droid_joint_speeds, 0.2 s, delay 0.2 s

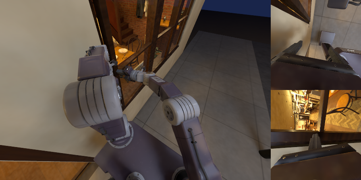R joints -53 50 65 98 35 -41, 358 449 1379, 2 96 -27, 33 -27 -91, 0. L joints 51 -13 119 0 74 -55, 197 356 1357, 0 0 -100, -6 -100 0, 110. Torso joints 901. Camera 3 45 1809, 51 36 -78, 58 -82 0

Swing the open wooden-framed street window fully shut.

[-0.05, 0.29, -0.53, -0.24, -0.04, 0.34, 1.00, 0.00, 0.01, 0.00, 0.00, 0.00, 0.00, 0.00, 0.000]
